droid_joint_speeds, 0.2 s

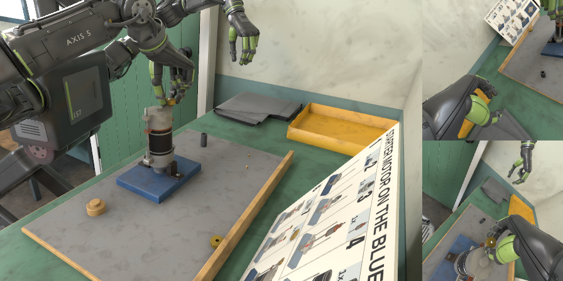R joints 123 48 -91 95 127 -76 -19, 431 -140 204, 1 0 -100, 31 95 0, 19, tips 15 32 124, 24 66 125, 6 67 125, -10 40 65, -21 39 59. L joints -41 138 62 77 129 -69 -10, 528 210 240, 0 0 -100, -76 65 0, 33, tips 15 -23 125, 24 -70 125, 6 -71 125, -10 -40 66, -22 -39 59. Torso joints 255. Base. Camera 678 -728 427, -21 87 -46, 96 26 5

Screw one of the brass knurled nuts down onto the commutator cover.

[0.54, 0.12, -0.40, 0.69, -0.98, 0.39, 2.34, 0.97, 0.005, 0.042, -0.017, -0.004, -0.016, -0.005, 0.000, -0.018, -0.011, 0.000, 0.000, -0.005, 0.001, 0.000, -0.007, -0.01, 0.01, 0.00, -0.01, 0.00, 0.00, -0.01, 0.66, 0.000, 0.000, 0.000, 0.000, 0.000, 0.000, 0.000, 0.000, 0.000, 0.000, 0.000, 0.000, 0.000, 0.000, 0.000, 0.000, 0.000, 0.000, 0.00]
